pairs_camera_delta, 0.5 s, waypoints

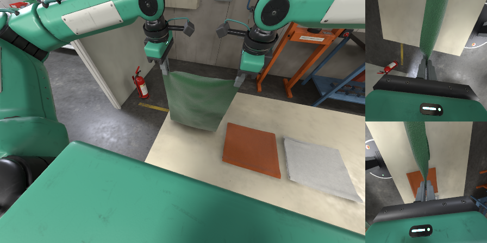R 188 -134 413, 5 42 90, 29 -87 39, 4. L -64 -194 463, 6 43 90, -29 87 -40, 4. Base. Head 17 54. Camera 1491, 0 -58 -82

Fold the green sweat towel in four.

R: position x=-16 y=+69 z=+12 rotation rx=-8.0 ry=-1.8 rz=+1.3 grip=-4 | L: position x=-16 y=+69 z=+12 rotation rx=-7.9 ry=-1.8 rz=+1.2 grip=-4 | base forward=+0 left=+0 turn_left=+0.0
